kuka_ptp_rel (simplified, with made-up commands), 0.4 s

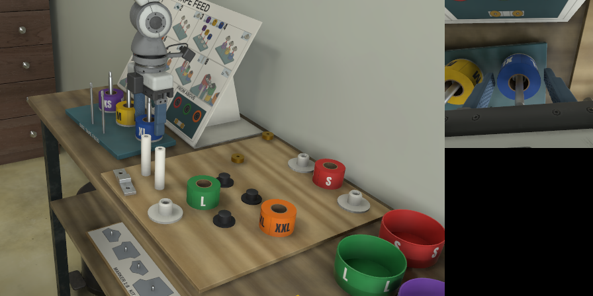R joints 11 38 124 0 18 -15, 477 -81 867, -1 0 -100, 8 -100 0, 72. Torso joints 571. Camera 41 -984 1319, 51 73 -45, 84 -54 7

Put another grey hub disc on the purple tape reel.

PTP_REL {A1 0.10, A2 -2.42, A3 0.43, A4 0.02, A5 1.98, A6 -0.12}
GRIP(71.7)
